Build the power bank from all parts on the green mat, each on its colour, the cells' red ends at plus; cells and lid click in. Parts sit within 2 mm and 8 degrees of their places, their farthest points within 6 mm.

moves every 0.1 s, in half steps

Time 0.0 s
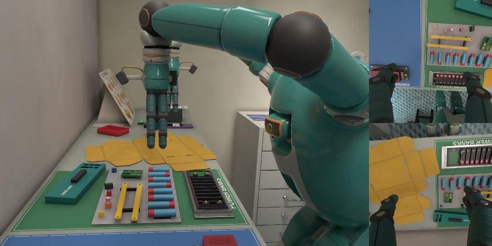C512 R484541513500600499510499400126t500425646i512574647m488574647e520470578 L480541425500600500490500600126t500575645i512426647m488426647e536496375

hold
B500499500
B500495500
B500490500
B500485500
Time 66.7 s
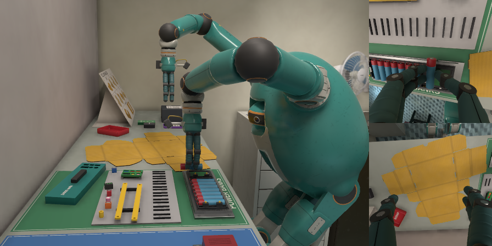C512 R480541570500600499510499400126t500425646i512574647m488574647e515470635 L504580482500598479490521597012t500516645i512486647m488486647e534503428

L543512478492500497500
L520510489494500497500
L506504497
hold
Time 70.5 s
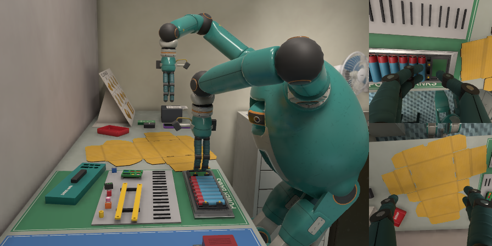C512 R480542570500600499510499400126t500425646i512574647m488574647e515470635 L507578482499599510490490599024t500520645i512479647m488479648e551502417

L486490503i500503499m500503499e493498504
Le497502500
hold
hold
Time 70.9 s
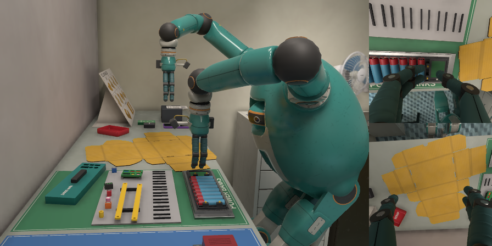C512 R480541570500600499510499400126t500425646i512574647m488574647e515470635 L506577482499599510490490599022t500520645i512481646m488481647e550502418

Lt500501500
Lt500508503i500492503m500492502
L500500500t500526505i500474505m500475504
Lt500543503i500459503m500461503
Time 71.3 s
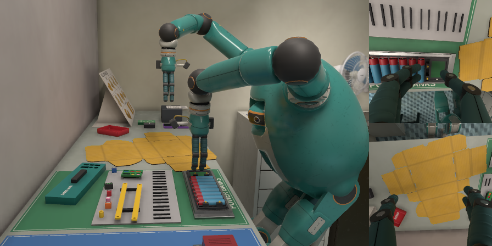C512 R480541570500600499510499400126t500425646i512574647m488574647e515470635 L506577483499599510490490599050t500534650i512467651m488467650e550503418

Lt500547497i500457498m500454498
Li500466495m500466496
Lt500518495
hold
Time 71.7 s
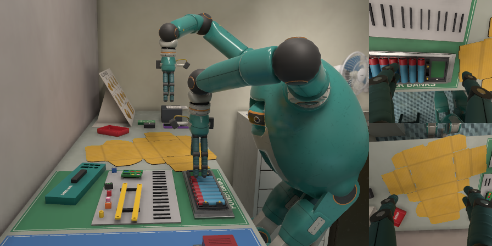C512 R480541570500600499510499400126t500425646i512574647m488574647e515470635 L506577482499599510490490599126t500574646i512428647m488428648e550503418

hold
L489502500500478500500t500495500i500503500m500503499
L475504503500454500500t500487500i500512500m500511499
L460504505499430499500
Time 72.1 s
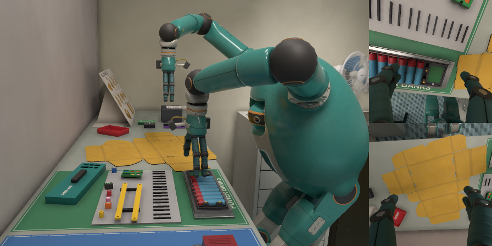C512 R480541570500600499510499400126t500425646i512574647m488574647e515470635 L502578483496599510467490594116t500567646i512434647m488434647e549503418

L450504506496412499500t500489499i500510499m500510499e462498521
L448506506497404497500t500493500i500510500m500511500e459498524
L446504508499400499500t500494500i500511500m500512500e459498526
L446506508499400499500t500495500i500512500m500512500
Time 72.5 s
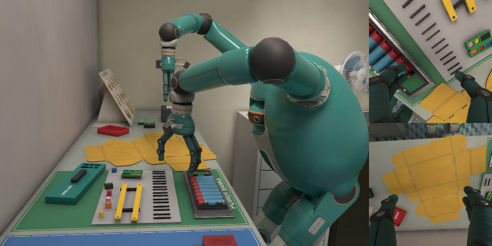C512 R480541570500600499510499400126t500425646i512574647m488574647e515470635 L490579484494600504412492547094t500558646i512446647m488447647e540503424

L446506508497402497500t500494500i500511500m500512499
L445504506500400497500t500493500i500511496m500512494
L446506508500400497500t500492500i500512491m500512489
L448506506500402497500t500492499i500513485m500513485e460500533
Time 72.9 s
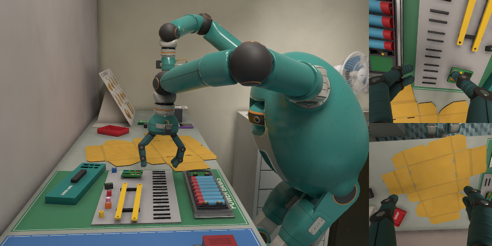C512 R480541570500600499510499400126t500425646i512574647m488574647e515470635 L478580486496600499404496473070t500550646i512462641m488463639e530505431

L445506506501402499500t500491496i500510487m500504493e463496536
L445504506501400499500t500491492i500503493m500503494
L448506506501400499500t500491489i500501497m500501497
L445506506503402500500t500490488i500499500m500500499
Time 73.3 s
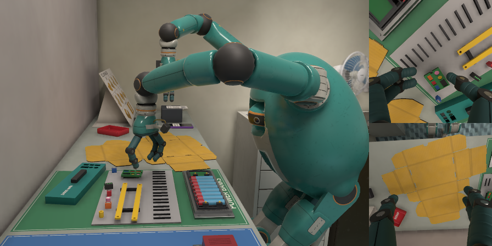C512 R480541570500600499510499400126t500425646i512574647m488574647e515471635 L466581487499600498449498414052t500538637i512468631m488468631e522506439

L446510505503404500500t500488496i500505498m500504499
L458514505503422500500t500502502i500501499m500501499
L472516502503446500500t500501499m500501499
L486510500501472501500t500498498i500503500m500503499
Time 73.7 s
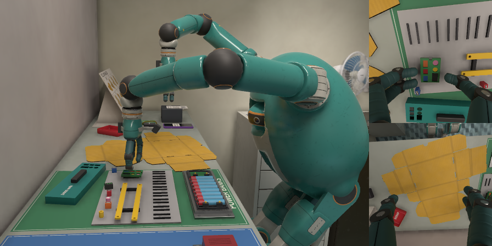C512 R480541570500600499510499400126t500425646i512574647m488574647e515471635 L458584488500600500498500400047t500534634i512470630m488470630e517509445

Lt500487493i500508497m500509497
Lt500499498i500500501m500501500
Lt500502498i500496501m500497501
Lt500506500
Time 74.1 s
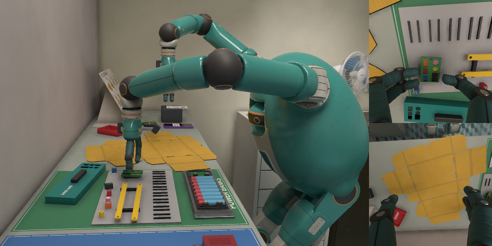C512 R480541570500600499510499400126t500425646i512574647m488574647e515471635 L458584488499600500499500400042t500530630i512471631m488472630e517509445

hold
L500502500i500499500
L500510500
L500520500499500499500
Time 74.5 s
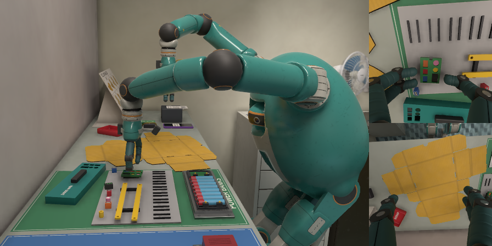C512 R480541570500600499510499400126t500425646i512574647m488574647e515471635 L458586488499600500499500400046t500532630i512469631m488470631e517509445

L500524500
L500522503
L501516501501500499500
L500510500
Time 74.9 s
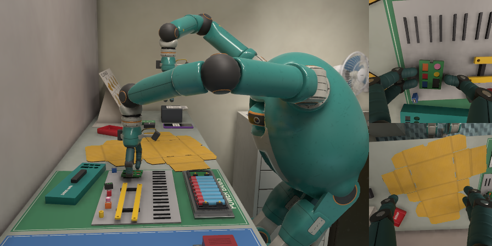C512 R480541570500600499510499400126t500425646i512574647m488574647e515471635 L458590489500600500499500400046t500532630i512469631m488470631e516512446

hold
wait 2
Lt500497500i500505500m500505500
hold
Lt500495500i500505500m500505500
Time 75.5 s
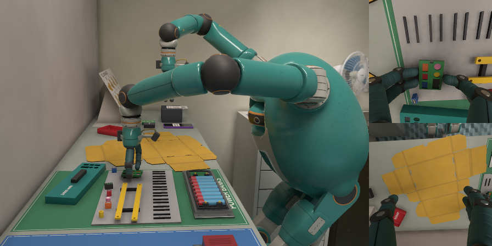C512 R480541570500600499510499400126t500425646i512574647m488574647e515471635 L458590489500600500499500400041t500530630i512472631m488472631e516512446

Lt500495500i500505500m500505500
Lt500495500i500505500m500505500
Lt500500499i500501500m500501500
Lt500497498i500502499m500503499
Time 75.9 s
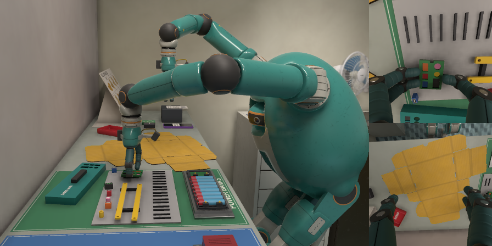C512 R480541570500600499510499400126t500425646i512574647m488574647e515471635 L458590489500600500499500400037t500529631i512475631m488475631e516512446

Lt500496497i500503498m500503498
L500498500t500493497i500505498m500505498
L500494500
L500486500i500506498m500506498
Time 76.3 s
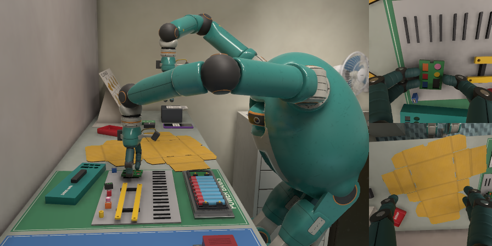C512 R480541570500600499510499400126t500425646i512574647m488574647e515471635 L458589489500600500499500400037t500529630i512475631m488475631e516512446

L500480500t500492497m500507498
L506476500
L518474502e510478490
L544476502497496500500e523468478
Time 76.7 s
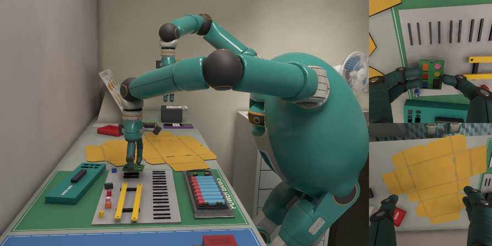C512 R480541570500600499510499400126t500425646i512574647m488574647e515471635 L459585489500600500499500400037t500529630i512475631m488475631e517508444

L578482502497494500500
L596490504500494500500
L603498503499494499500
L602498504497494500500
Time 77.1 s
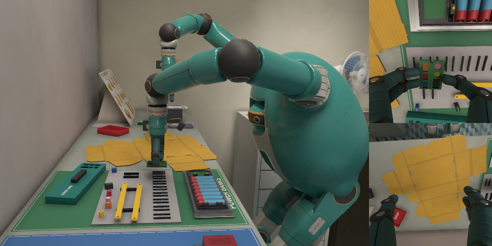C512 R480541570500600499510499400126t500425646i512574647m488574647e515470635 L479582489500600498504498400037t500529630i512475631m488475631e526503435

L603500506499494499500
L602504504499494499500e536490471
L600510503499494499500e531488478
L582518504499496499500
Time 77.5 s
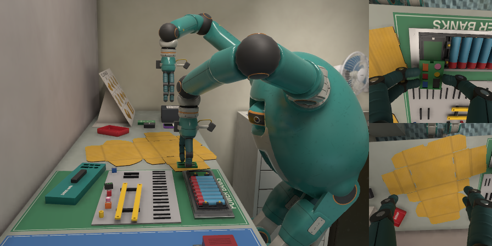C512 R480541570500600499510499400126t500425646i512574647m488574647e515470635 L501583490499600497508497400037t500529630i512475631m488475631e534501428

L551526503
L524526502
hold
L501502499501498499500
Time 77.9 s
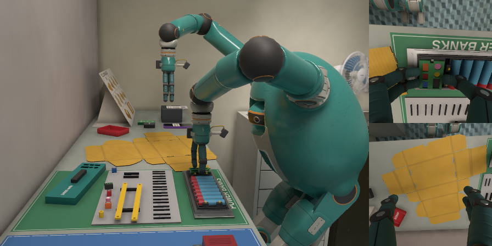C512 R480541570500600499510499400126t500425646i512574647m488574647e515470635 L509588490500600496509496400037t500529630i512475631m488475631e535502427

hold
L500500500500500500500
hold
hold
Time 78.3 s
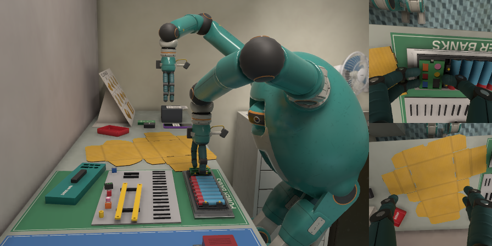C512 R480541570500600499510499400126t500425646i512574647m488574647e515470635 L509588490500600497510497401037t500529630i512475631m488475631e535502427

L499504499
L497508497500502500500
L499508499
hold
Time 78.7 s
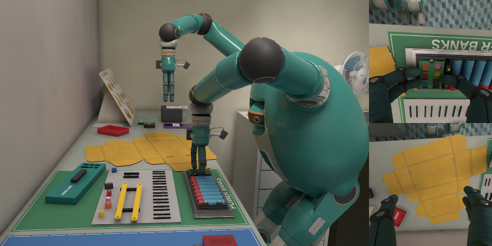C512 R480541570500600499510499400126t500425646i512574647m488574647e515470635 L508589490500600497509497400037t500529630i512475631m488475631e535503427

L500502500
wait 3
Lt500496499i500503499m500503499
Lt500501500i500501500m500501500
Lt500502500i500498500m500498500
L500502500t500503500i500497500m500497500
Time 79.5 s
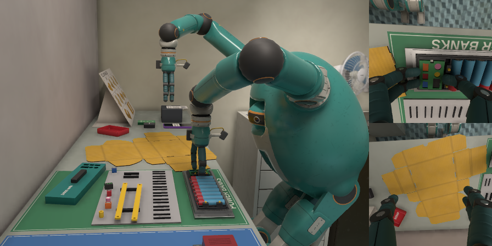C512 R480541570500600499510499400126t500425646i512574647m488574647e515470635 L508589490500600497509497400037t500529630i512475631m488475631e535503427

Lt500503500i500495500m500495500
hold
hold
Lt500501500
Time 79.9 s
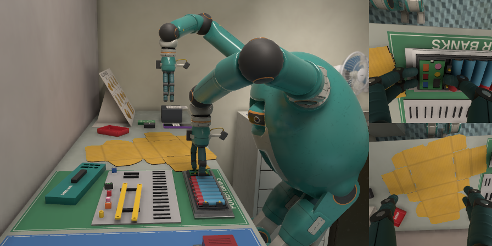C512 R480541570500600499510499400126t500425646i512574647m488574647e515470635 L508589490500600497509497400044t500532629i512470631m488470631e535503427

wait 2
L500494500t500501500
L500486500
L500486500
L500492500t500499500
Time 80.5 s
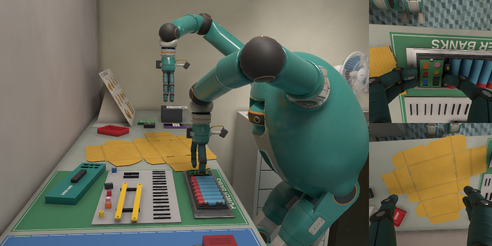C512 R480541570500600499510499400126t500425646i512574647m488574647e515470635 L508587490500600497509497400045t500532629i512470631m488470631e536502427

hold
hold
hold
L489488491501510501500t500490500i500509500m500509500
L475478480501522501500t500487500i500512500m500512500
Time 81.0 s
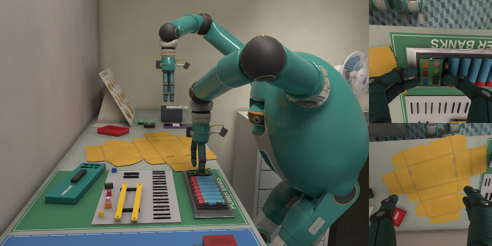C512 R480541570500600499510499400126t500425646i512574647m488574647e515470635 L507586489500600497506497400041t500530630i512471631m488471631e536502426

L451478461500542500500t500488500i500512500m500512500
L430486443500562500500t500500499i500501499m500502499
L420494433501572499500t500495496i500506496m500506496
L419498431501574499500t500502500i500503500m500502500e503504497
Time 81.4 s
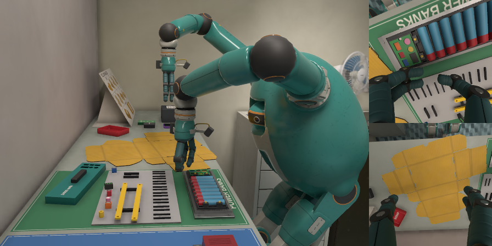C512 R480541570500600499510499400126t500425646i512574647m488574647e515470635 L494582478499600498465498406023t500521629i512480630m488481630e540502424

L419500434500574500500t500499501
L417500435500574500500t500502501i500499501m500499501
L420500435500574500500t500491496i500506497m500507497
L419500434500574500500t500497500i500501500m500501500
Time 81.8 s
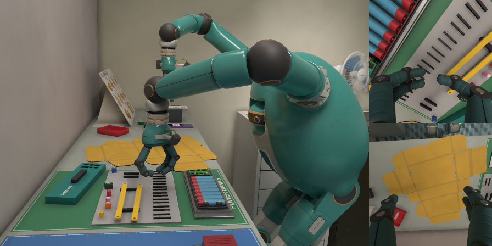C512 R480541570500600499510499400126t500425646i512574647m488574647e515470635 L475582463499600500421500439018t500519628i512484630m488483630e537504425

L419504434500572500500t500496499i500504499m500504499
L422506437500570500500t500502503i500498502m500497502
L441512451497554500500i500498501m500498501
L462518467497536500500t500502501
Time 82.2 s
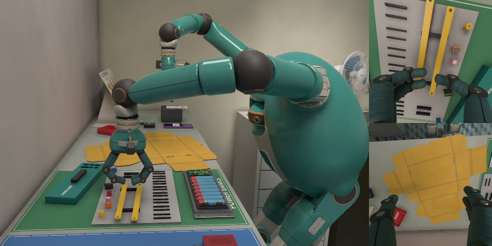C512 R480541570500600499510499400126t500425646i512574647m488574647e515470635 L459584451501600501401501484014t500516629i512485630m488485630e530510430

L482512484499518501500
hold
L500500500
hold
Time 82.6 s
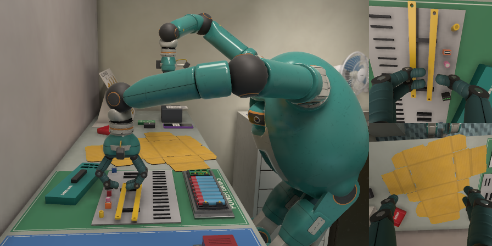C512 R480541570500600499510499400126t500425646i512574647m488574647e515470635 L457585449500600500400500492016t500518629i512484630m488484630e528511431

L500502500
L500510500
L500520500
L500522500499502501500e499502501
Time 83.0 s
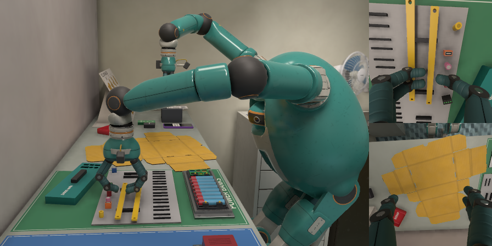C512 R480541570500600499510499400126t500425646i512574647m488574647e515470635 L457588449500600500400500492016t500518629i512484630m488484630e528512431

L500520500
L499514501
L500510500
hold
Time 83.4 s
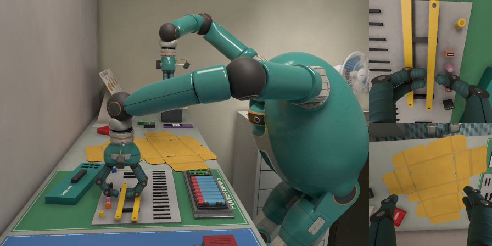C512 R480541570500600499510499400126t500425646i512574647m488574647e515470635 L457591449499600499400499492016t500518629i512484630m488484630e528513431

L500502500
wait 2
Lt500495500i500504500m500504500
Lt500494500i500505500m500505500
hold
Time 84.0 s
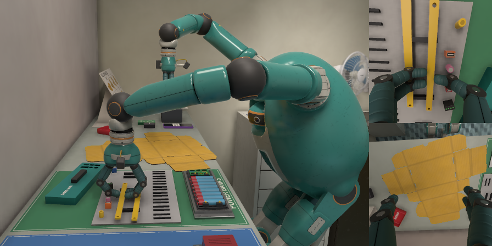C512 R480541570500600499510499400126t500425646i512574647m488574647e515470635 L457591449499600499400499492009t500513629i512487630m488487630e528513431

Lt500496500i500505500m500505500
Lt500502500i500500501m500501500
Lt500500499i500501499m500502499
Lt500498497i500502498
L500498500t500497498i500503498m500503498
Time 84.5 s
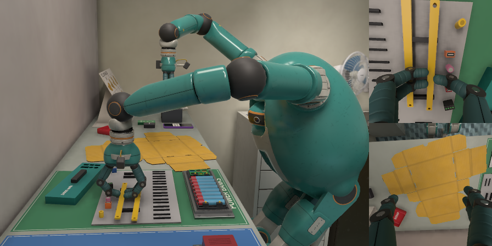C512 R480541570500600499510499400126t500425646i512574647m488574647e515470635 L457591449499600499400499492007t500513629i512489630m488489630e528513431

L500492500m500503499
L500484500t500496499
L501478501t500495498i500503499
L508472503i500504498m500504498
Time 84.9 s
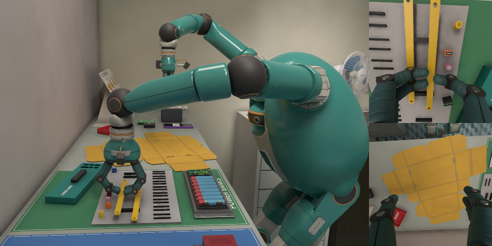C512 R480541570500600499510499400126t500425646i512574647m488574647e515470635 L457588449499600499400499492007t500513630i512489630m488489631e528512431

L523468506
L552472513t500494497i500505498m500505498
L580480522
L596490527503498500500
